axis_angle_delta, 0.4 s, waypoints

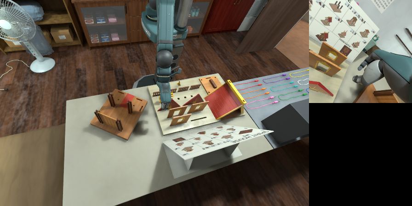R 241 657 972, 3 1 -100, 25 97 2, 12, tips 15 28 125, 15 65 126, 6 44 74. Base. Camera 463 990 1588, -25 -49 -84, -94 34 8

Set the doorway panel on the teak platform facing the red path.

position: -9.2 1.3 -1.3; rotation: -0.13 -0.17 0.98 10.8; gripper: 1.1; thumb: 0.0 0.0 0.0; index: 0.0 0.0 0.0; middle: 0.0 0.0 0.0
base: 0.0 0.0 0.0
